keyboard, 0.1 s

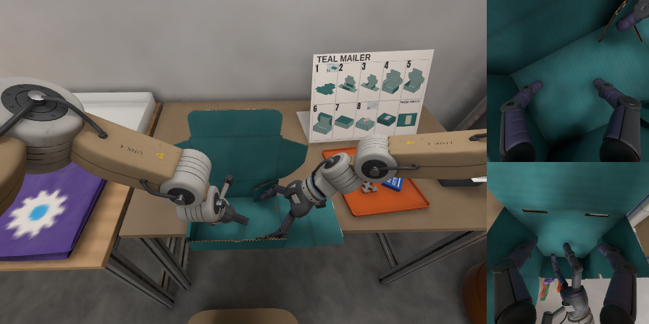R 62 561 287, -62 78 -2, 5 1 -100, 103, tips 0 -61 146, 0 58 147. L -46 581 304, 15 91 39, 92 1 -39, 82, tips 0 50 146, 0 -49 147. Base. Head -1 49. Camera 600, 0 76 65, 100 0 0

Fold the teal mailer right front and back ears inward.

R> d8 r1 w1 z6 L> z2
